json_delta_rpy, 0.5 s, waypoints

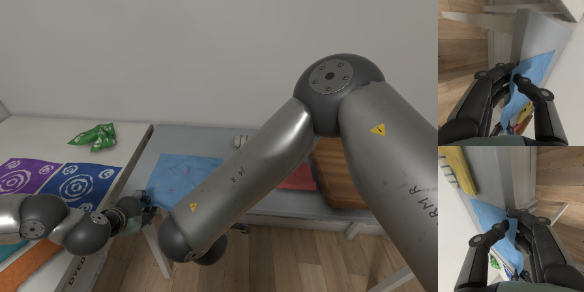R 482 61 9, 72 6 -69, -69 6 -72, 0, tips 0 -10 146, 23 3 146, 0 7 148, -23 0 146. L 476 253 8, 72 -7 -69, 70 6 71, 0, tips 0 12 147, 23 0 147, 0 -5 148, -23 -1 146. Base. Camera 138 10 550, 75 7 -65, 9 -100 0

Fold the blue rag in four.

{"right": {"rotation": {"roll": 0.0, "pitch": 0.0, "yaw": -0.5}, "thumb": {"thumb_x": 0.0, "thumb_y": 16.0, "thumb_z": -8.0}, "index": {"index_x": 0.0, "index_y": -6.0, "index_z": -3.0}, "middle": {"middle_x": 0.0, "middle_y": -12.0, "middle_z": -5.0}, "ring": {"ring_x": 0.0, "ring_y": -6.0, "ring_z": -3.0}}, "left": {"position": {"x": 0.9, "y": 0.2, "z": 0.9}, "rotation": {"roll": 0.0, "pitch": 0.9, "yaw": -0.1}, "thumb": {"thumb_x": 0.0, "thumb_y": -15.9, "thumb_z": -8.4}, "index": {"index_x": 0.0, "index_y": 7.2, "index_z": -3.6}, "middle": {"middle_x": 0.0, "middle_y": 12.0, "middle_z": -5.0}, "ring": {"ring_x": 0.0, "ring_y": 6.0, "ring_z": -3.0}}, "base": {"forward": 0.0, "left": -0.1, "turn_left": 0.0}}
